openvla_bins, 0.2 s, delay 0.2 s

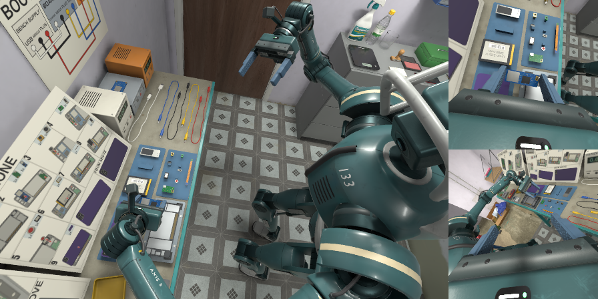R 95 -208 627, -56 83 -3, -65 -42 63, 110. L -224 160 684, -2 -15 99, 98 21 5, 69. Base. Camera 750, 14 -51 -85

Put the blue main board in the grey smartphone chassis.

128 128 128 128 128 128 255 137 155 116 119 124 124 154 128 128 128
